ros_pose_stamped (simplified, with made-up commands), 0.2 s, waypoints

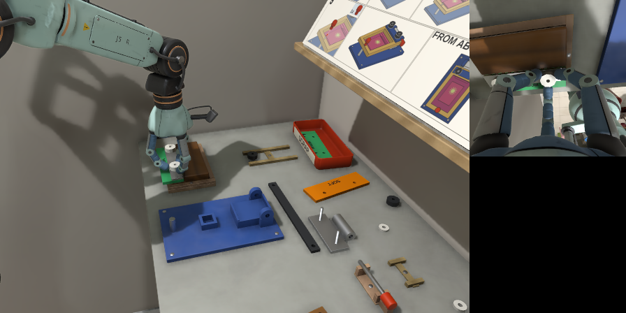R 415 130 48, 0 0 -100, -80 -60 0, 25, tips 0 -20 147, 18 11 146, -18 11 146. Base. Camera 145 -558 523, 45 72 -53, 85 -53 0
pose: {position: {x: 0.4145, y: 0.1301, z: 0.0480}, orientation: {x: -0.894, y: 0.449, z: -0.002, w: 0.000}}
gripper: {position: 0.0252}
thumb: {thumb_x: 0.0000, thumb_y: -0.0199, thumb_z: 0.1467}
index: {index_x: 0.0179, index_y: 0.0108, index_z: 0.1463}
middle: {middle_x: -0.0179, middle_y: 0.0110, middle_z: 0.1459}
base: {forward: 0.0000, left: 0.0000, turn_left: 0.000}

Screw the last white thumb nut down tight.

pose: {position: {x: 0.4145, y: 0.1301, z: 0.0490}, orientation: {x: -0.970, y: 0.243, z: -0.002, w: 0.001}}
gripper: {position: 0.0360}
thumb: {thumb_x: 0.0000, thumb_y: -0.0261, thumb_z: 0.1467}
index: {index_x: 0.0225, index_y: 0.0125, index_z: 0.1464}
middle: {middle_x: -0.0221, middle_y: 0.0130, middle_z: 0.1460}
base: {forward: -0.0001, left: -0.0001, turn_left: 0.000}
